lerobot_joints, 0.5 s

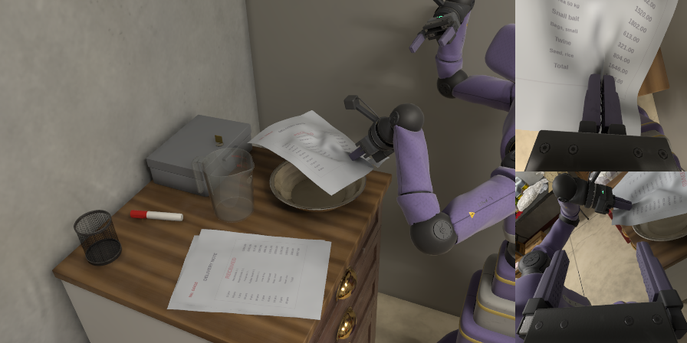R joints 83 21 3 109 -79 102 29, 320 -73 1214, 19 95 -26, 88 -28 -39, 68. L joints 72 56 -28 124 -107 97 32, 404 180 1046, 64 -22 -73, -34 -94 -1, 2. Torso joints 288. Camera 95 1091 1682, 44 -69 -57, -88 -47 -10
{"right_j1.pos": 83.4, "right_j2.pos": 21.0, "right_j3.pos": 2.7, "right_j4.pos": 108.7, "right_j5.pos": -79.1, "right_j6.pos": 101.8, "right_j7.pos": 28.8, "right_grip.pos": 100, "left_j1.pos": 72.1, "left_j2.pos": 56.1, "left_j3.pos": -27.8, "left_j4.pos": 123.6, "left_j5.pos": -107.2, "left_j6.pos": 97.1, "left_j7.pos": 31.8, "left_grip.pos": 2, "t1.pos": 288.1}

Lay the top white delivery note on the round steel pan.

{"right_j1.pos": 83.4, "right_j2.pos": 21.0, "right_j3.pos": 2.7, "right_j4.pos": 108.7, "right_j5.pos": -79.0, "right_j6.pos": 101.8, "right_j7.pos": 28.8, "right_grip.pos": 100, "left_j1.pos": 62.2, "left_j2.pos": 57.0, "left_j3.pos": -31.7, "left_j4.pos": 124.1, "left_j5.pos": -112.0, "left_j6.pos": 91.1, "left_j7.pos": 29.9, "left_grip.pos": 1, "t1.pos": 288.1}
